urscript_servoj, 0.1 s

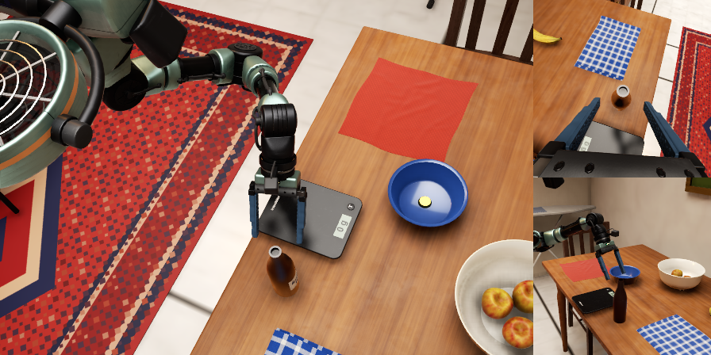R joints -65 59 76 124 -83 -87 -158, 424 -94 965, 13 -52 -84, -97 -24 0, 80. Torso joints 570. Camera 735 -452 1957, -34 40 -85, 89 44 -14
servoj([-1.1374, 1.0382, 1.3347, 2.1662, -1.4567, -1.5168, -2.7494])
rq_move(0)
set_torso([0.570])

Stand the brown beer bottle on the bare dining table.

servoj([-1.1248, 1.0886, 1.2607, 2.1703, -1.5348, -1.5497, -2.7742])
